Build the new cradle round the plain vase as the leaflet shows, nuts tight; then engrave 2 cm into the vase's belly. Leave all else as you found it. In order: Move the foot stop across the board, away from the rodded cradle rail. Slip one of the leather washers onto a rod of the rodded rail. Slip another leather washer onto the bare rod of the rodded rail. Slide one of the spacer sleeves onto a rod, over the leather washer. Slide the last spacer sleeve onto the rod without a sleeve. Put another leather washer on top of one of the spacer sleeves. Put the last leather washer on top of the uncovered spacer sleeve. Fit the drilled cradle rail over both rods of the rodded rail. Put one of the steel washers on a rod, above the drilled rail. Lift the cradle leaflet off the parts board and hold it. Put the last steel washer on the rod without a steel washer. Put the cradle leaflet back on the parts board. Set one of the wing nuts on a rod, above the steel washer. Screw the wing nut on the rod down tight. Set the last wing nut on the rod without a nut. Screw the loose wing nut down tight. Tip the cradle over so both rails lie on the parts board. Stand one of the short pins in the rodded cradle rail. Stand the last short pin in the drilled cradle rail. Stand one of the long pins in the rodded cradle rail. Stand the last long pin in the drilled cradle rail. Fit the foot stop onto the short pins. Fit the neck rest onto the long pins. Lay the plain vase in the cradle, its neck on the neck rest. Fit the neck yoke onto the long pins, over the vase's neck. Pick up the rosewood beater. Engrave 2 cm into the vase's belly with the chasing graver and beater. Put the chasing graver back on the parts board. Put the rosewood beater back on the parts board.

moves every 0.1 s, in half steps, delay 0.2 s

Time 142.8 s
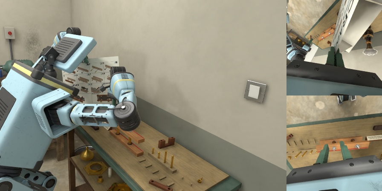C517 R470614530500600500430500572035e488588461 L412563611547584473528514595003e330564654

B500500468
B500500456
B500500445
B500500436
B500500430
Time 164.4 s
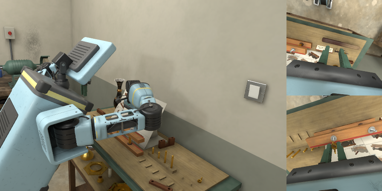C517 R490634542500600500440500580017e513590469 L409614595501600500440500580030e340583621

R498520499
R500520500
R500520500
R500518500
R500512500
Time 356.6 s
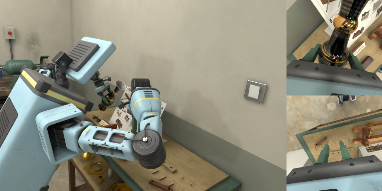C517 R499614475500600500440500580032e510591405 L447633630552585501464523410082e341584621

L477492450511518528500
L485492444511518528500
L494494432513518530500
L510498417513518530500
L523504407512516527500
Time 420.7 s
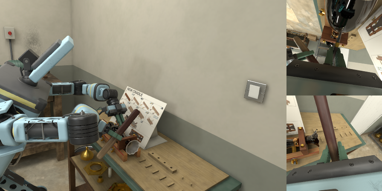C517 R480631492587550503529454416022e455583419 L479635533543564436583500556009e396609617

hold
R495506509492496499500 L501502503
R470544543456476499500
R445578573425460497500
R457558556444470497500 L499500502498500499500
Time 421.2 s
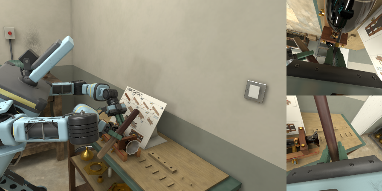C517 R480632493587550503530452418022e455583420 L479635534543564436583500556009e396609618

R489514513485492500500
R525462462535516503500 L501500492
R550426428570538503500 L503500490
R540440441556530503500
R516476478521510500500
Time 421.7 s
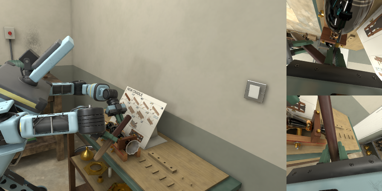C517 R474639500587549502538434435022e457584433 L479636534543564436583500556009e395609618

hold
hold
L498500499497500497500
R494506506494496500500e501492517 L497498501494500494500
R467544544458476499500
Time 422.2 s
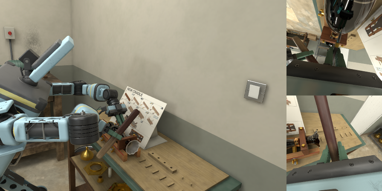C517 R480631493587550502529453417022e455584420 L479636534543564436583500556009e395609618

R447574575427458498500 L499500502
R458558558444468499500
R489514515485492500500
R524462464537518503500 L501500492
R550424428570538503500 L501500490
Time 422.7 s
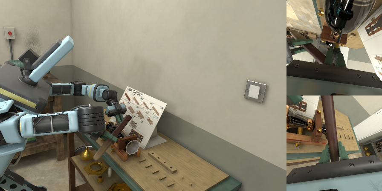C517 R472642503587549501541428445024e457583439 L479636535545561435583500556009e394610619

R540440441554530501500
R514476477521510500500
R501496503
hold
hold
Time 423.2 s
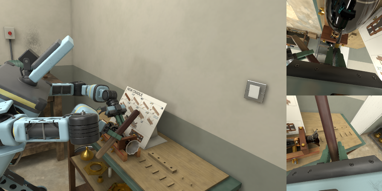C517 R479631492587550502529454416022e455584420 L479636533545561434583500556009e394611618

hold
hold
L501502498
hold
hold
L500500500
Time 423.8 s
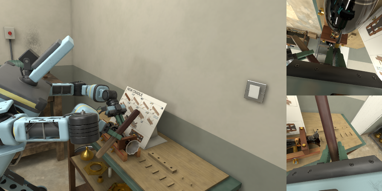C517 R479631493587550502529453417022e455584420 L479636533545561434583500556009e394611618

hold
L496488505
L491470516501500503500
L478462537505500504500
L462472566510500507500e463468537
L449488587513500511500e448470546
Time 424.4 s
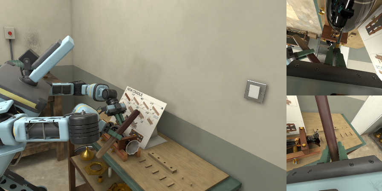C517 R480631493587550502529453417022e455584420 L477632536544562435583500556009e392608621

L445498594513500511500e442480544
L445508594513500511500e439488541
L446516592513500511500e437488539
L448524592515500511500e439494533
L448530591515498511500e438502529
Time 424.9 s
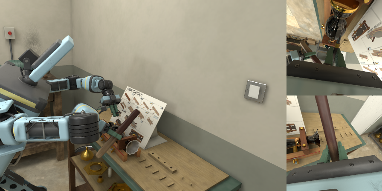C517 R479631493587550503529453417022e455583420 L465630557540572442582500557009e380603630

L449536589513498511500e437502526
L447544586513500511500e440502523
L449544587514500509500e441504519
L450544585514500509500e447502515
L449544587513498511500
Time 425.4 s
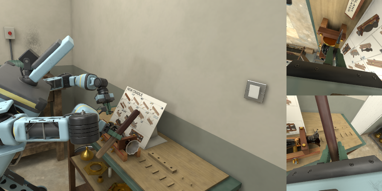C517 R480631493587550502529453417022e455584420 L451639581533582453582501558009e363603638

L449546587513498511500
L449544587513500511500
L449542587514500509500
L450544585514498509500
L449544587513498511500
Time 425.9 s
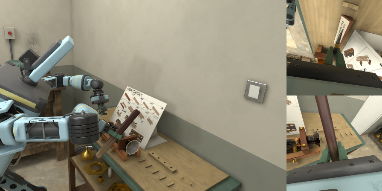C517 R480631493587550502529453417022e455584420 L438651604525589463581501558009e348604642

L453544582512500510500
L457548576512500508500
L465550556509498505500
L482548530505498504500e496498501
L494534511e500500500
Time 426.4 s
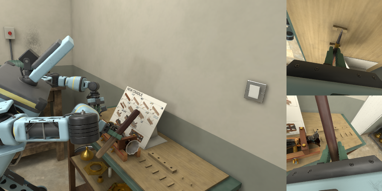C517 R480631493587550502529453417022e455584420 L425663627518595474581501559009e338605642

L499512502
hold
L500500500
hold
L500504500
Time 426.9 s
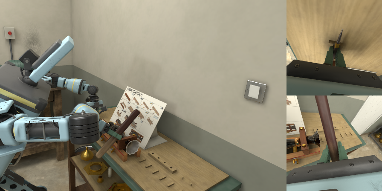C517 R479631493587550502529453417022e455584420 L423671631517596476580501560009e337605642

L500508500
L500512500502502501500
L500514500
L500516500
L500516500500500500500
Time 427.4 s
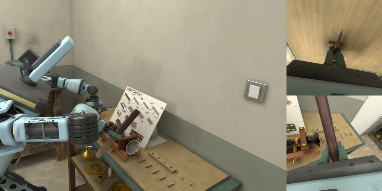C517 R479631493587550502529453417022e455584420 L423671631517596477581500559009e337606642

hold
hold
L501502503
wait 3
L500500500
hold
hold
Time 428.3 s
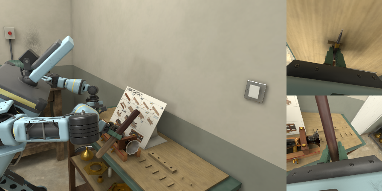C517 R480631493587550502529453417022e455584420 L423671631517596477581500559009e337606642

hold
hold
L500500500500500500517
hold
hold
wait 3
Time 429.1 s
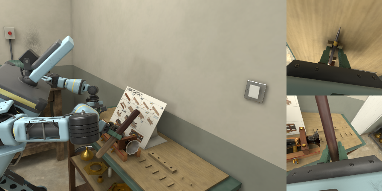C517 R480631493587550502529453417022e455584420 L423671631517596477581500559026e337606642

L498486499504500501508
L499472497507500504500
L498470499515500511500
L496478499524500518500
L496484501529500522500
L497486503529500522500
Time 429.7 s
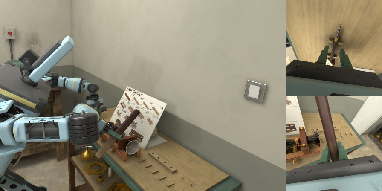C517 R479631493587550502529453417022e455584420 L423667631513598483581499559034e339605642

L497488501528500524500
L497486501529500522500
L497484501527500521500
L495484503527500521500
L495486503529500522500
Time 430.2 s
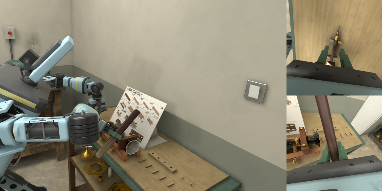C517 R480631493587550502529453417022e455584420 L422663632493599510581500559034e350604641

L497490501527500521500e545490489
L497508501519500514500
L497526501510500507500
L498524499
hold
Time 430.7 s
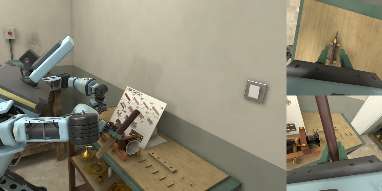C517 R480631493587550502529453417022e455584420 L421660632477592533581500559034e361603639

hold
hold
L499510502
L498522506500498500500
L499526504
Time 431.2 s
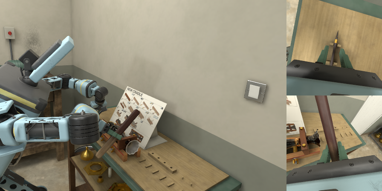C517 R480631493587550502529453417022e455584420 L421663632475591534581500559034e362604639

L499522502
L500520500
L500518500
L500510500
hold
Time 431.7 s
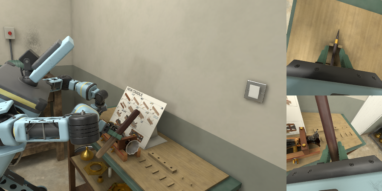C517 R479631493587550502529453417022e455584420 L421670633475591534580500560034e362606638

hold
L500500500500500500466
hold
hold
hold
hold
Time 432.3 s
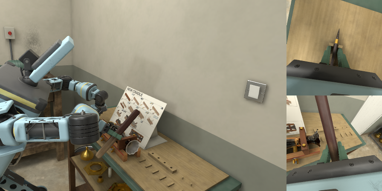C517 R480631493587550502529453417022e455584420 L421670633475591534580500560014e362607638

hold
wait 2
L506476489498500499500
L514454475494500498500
L531446449492502493500
L545450426487502489500
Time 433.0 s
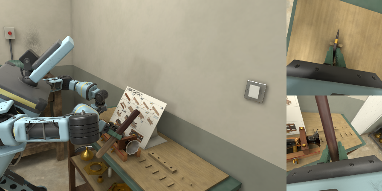C517 R480631493587550502529453417022e455584420 L422667631475591533580500560009e362606638

L551452411485500489500e545484483
L552454409482500490500e551482478
L554454410482502490500
L553454412483502488500
L554454410483500488500
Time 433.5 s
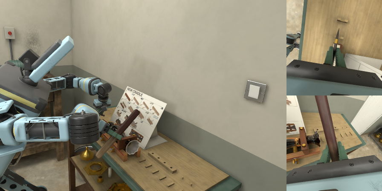C517 R480631493587550502529453417022e455584420 L434654611484596521581501559009e372602635

L552452409483500488500
L552454409485502489500e551482466
L553454412485502489500e549480463
L553452412483502488500e548484461
L552452409483502488500e547486458
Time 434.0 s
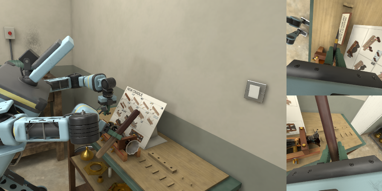C517 R480631493587550502529453417022e455584420 L448641586494600507582501558009e386599626

L552458408483500488500e546486456
L554462408483500486500
L555470406483502486500
L556480402483502486500
L556490402483500488500
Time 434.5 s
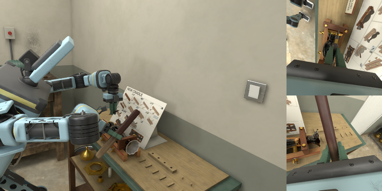C517 R480631493587550502529453417022e455584420 L463630561506599491582501557009e399595614

L554498408483500488500
L541510431487500489500e522508463
L525518460492500493500
L512512483
hold
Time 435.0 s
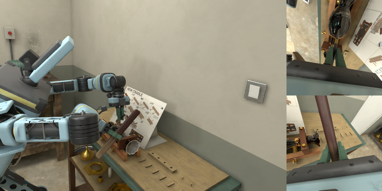C517 R480631493587550502529453417022e455584420 L476630538515596477583500556009e410597599

hold
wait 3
L499500502
L499500504
hold
hold
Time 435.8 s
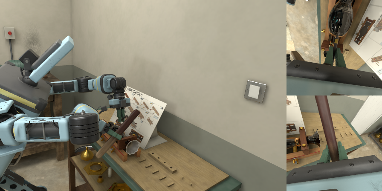C517 R480631493587550502529453417022e455584420 L476630537515596476583500556009e410597598

hold
R497494503 L501508498
R494488506501502498500 L501516496499500497500
L501518498
L500512500
R500498500 L500506500
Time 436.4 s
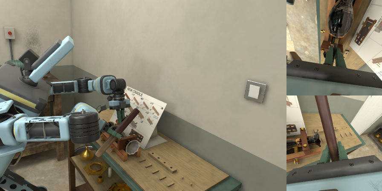C517 R479630494587549502528453416022e455583421 L477633537516596476583500556009e410598599

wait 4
L500502500
hold
hold
L501504498503502503500
R496506507494496500500 L501506498505502504500
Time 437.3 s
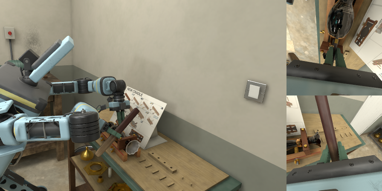C517 R479630494587549502528453416022e455583422 L477634537516596476583500556009e410600599

R468544542458474499500
R445576575427456500500
R456558559444468499500
R487514515487492500500
R525464462537516503500 L502500492
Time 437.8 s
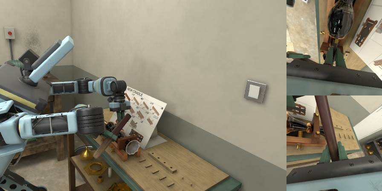C517 R472640504587549502542429443023e457583436 L477635538514597479583500555009e411599598

R550426428570536504500 L503500490
R542438442554530502500
L500500500
R500496500503500499500
R499500502
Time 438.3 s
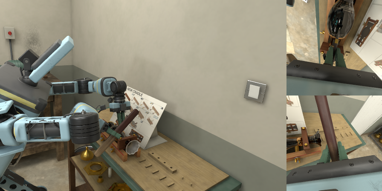C517 R478630494586550503529454416022e455584422 L477635536515596478583500555009e411599598

hold
hold
hold
L497498501497500497500
R494506506494498500500 L497496501493500496500
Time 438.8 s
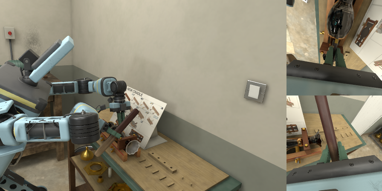C517 R478630494587550503530454416022e455584421 L477635537515596478583500555009e411599598

R466540542456478499500
R441570574425458497500e511488636 L499500502
R455552557444468499500e505494604 L499500502
R488510513485492500500e501500523
R525462462537516503500e495496429 L503500490
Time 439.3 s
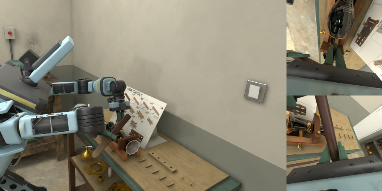C517 R471639504587549502541429443023e457583436 L476635538516596476583500555009e410600599

R550428428570538504500
R541438444554530502500 L499502496
R515474480521510500500
hold
L501500503
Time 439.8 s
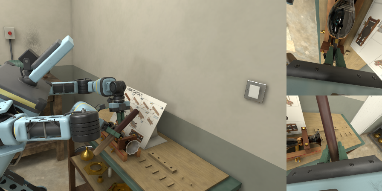C517 R477629494586550502529453416022e455582423 L477635536516595475584500555009e410600599

hold
L501500498499500497500
L500498500495500496500
R494506506492496499500 L501496503491500495500
R470544543458476499500
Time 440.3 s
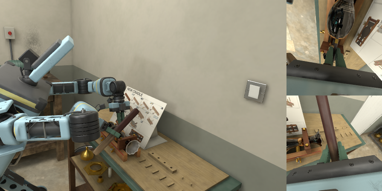C517 R477629494587550502529453416022e455583422 L477635537517595474583500555009e410600600

R447578575427458498500
R458560560444468497500 L499500502
R487514515485492500500
R525462462535516503500 L501500492499500497500
R551424426570536503500 L503502490
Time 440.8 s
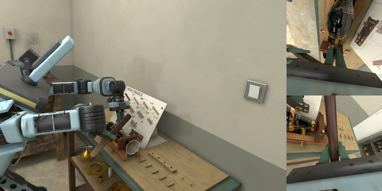C517 R470640505587548501541427445025e457583441 L477635538518594472583500555009e409602601

R540438441556530501500
R513476479
hold
R501500503
hold
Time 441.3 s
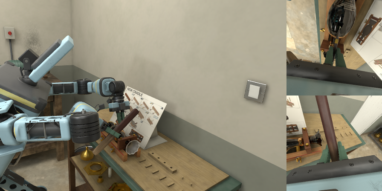C517 R477629494587550502529453416022e455583422 L477635537519594471583500555009e409602601

L499502502498500499500
R494506506494496500500 L497500503
R467542544458476499500
R447572575427458498500e510492633 L499500502
R458554560444468499500 L501500503499500497500
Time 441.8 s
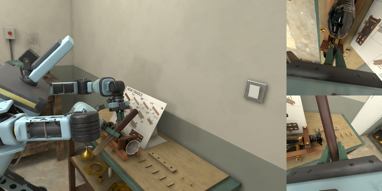C517 R476631496587550502532448420022e455583423 L477635537519594471583500555009e408602602

R487512515487492500500
R522462463537516503500 L501500492
R550426428570536503500 L502502492
R542438442554530502500
R516476478521510500500
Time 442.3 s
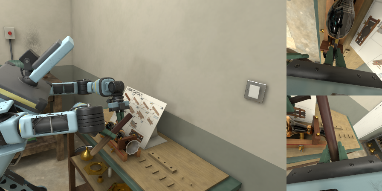C517 R475632498587550502533446422022e456582428 L477635537520593470583499555009e408603602

hold
R499500502498500499500
hold
hold
L498500499496500499500
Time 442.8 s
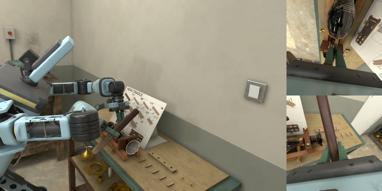C517 R477629495587550502529453417022e455583423 L477635537520593470583500555009e408603602

R495506509494496500500 L498498499493500496500
R467542544458476499500
R442572576427458498500 L500498500
R456554559444468497500 L499500502498500499500
R487512515485492500500e496486532
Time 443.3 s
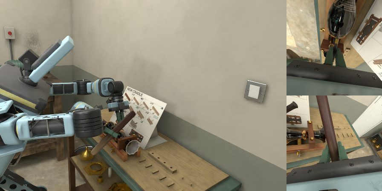C517 R472635501587550502538437432022e456582429 L476635537522592468583500555009e407604604

R523464461535516503500e493466437 L502500492
R550426428570536503500e486472374 L503500490
R539440443556530503500e487484395
R514478477
R502494501503500499500
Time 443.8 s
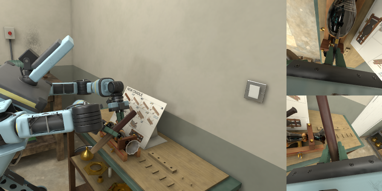C517 R475629496587549502530450419022e455578430 L477635537522592467583500555009e407604604

hold
hold
hold
hold
L499496502495500496500
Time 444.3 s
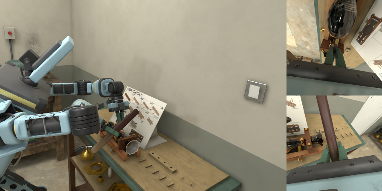C517 R476628495587550503529453417022e454578424 L477635537522592467583500555009e407604604

R493506508494496500500 L497494501490500493500
R465538543458476499500
R443568574427460498500 L499500502496500499500
R456552559444470497500
R487512515485492500500
